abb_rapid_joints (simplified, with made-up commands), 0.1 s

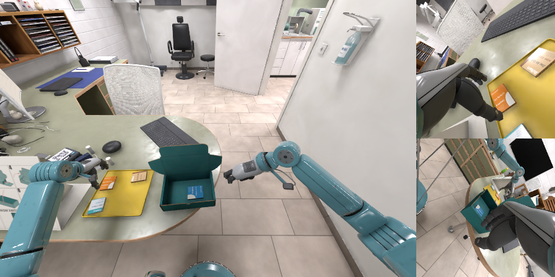R joints 35 36 -39 109 72 -71 -59, 430 -109 873, 24 10 -97, -13 99 7, 30, tips 15 24 124, 21 69 126, 4 69 125. L joints 9 30 16 99 25 -71 0, 467 480 824, -2 8 -100, -98 -19 0, 83, tips 15 2 125, 21 -95 125, 4 -96 125. Torso joints 316. Base. Camera 147 1 1375, 72 1 -70, 1 -100 0
T_ROB_R: MoveAbsJ [34.9,36.3,-38.8,109.0,72.4,-70.7,-58.6], v10, fine, tool0;
T_ROB_R: g_MoveTo 30.3;
T_ROB_R: Set_thumb [15.0,23.9,124.5];
T_ROB_R: Set_index [21.1,69.2,125.5];
T_ROB_R: Set_middle [3.7,69.4,125.3];
T_ROB_L: MoveAbsJ [8.8,29.9,16.4,98.8,24.8,-71.0,-0.5], v10, fine, tool0;
T_ROB_L: g_MoveTo 82.6;
T_ROB_L: Set_thumb [15.3,2.2,124.5];
T_ROB_L: Set_index [21.4,-95.3,125.3];
T_ROB_L: Set_middle [3.9,-95.6,125.2];
Set_torso [316.2];
Set_base [0.0,0.0,0.0];

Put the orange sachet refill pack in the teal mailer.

T_ROB_R: g_MoveTo 30.4;
T_ROB_R: Set_thumb [15.5,23.8,124.9];
T_ROB_R: Set_index [20.7,68.9,125.6];
T_ROB_R: Set_middle [3.7,69.3,125.3];
T_ROB_L: MoveAbsJ [8.8,29.2,15.5,96.2,24.6,-68.1,-1.5], v150, fine, tool0;
T_ROB_L: g_MoveTo 82.7;
T_ROB_L: Set_thumb [15.4,2.2,124.5];
T_ROB_L: Set_index [21.3,-95.4,125.3];
T_ROB_L: Set_middle [3.9,-95.8,125.2];
Set_base [0.1,0.0,0.0];
